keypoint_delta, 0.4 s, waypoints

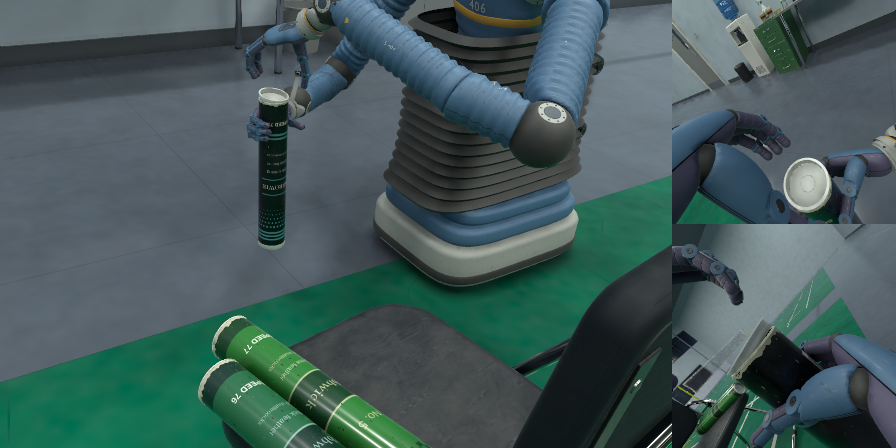R -81 580 1436, 38 -7 -92, -92 4 -38, 65, tips 10 3 144, 22 85 141, 6 81 142, -10 87 137. L -91 468 1448, -8 96 27, 96 14 -23, 92, tips 15 12 141, 23 -95 143, 6 -95 142, -10 -96 137. Camera 1080, 3 50 86, 100 -7 0

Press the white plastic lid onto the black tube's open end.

R500499500486500495514499506t501509502i499490499m501499500r500499500 L479506522515495420521523470t500500500i501499500m500500500r500500500
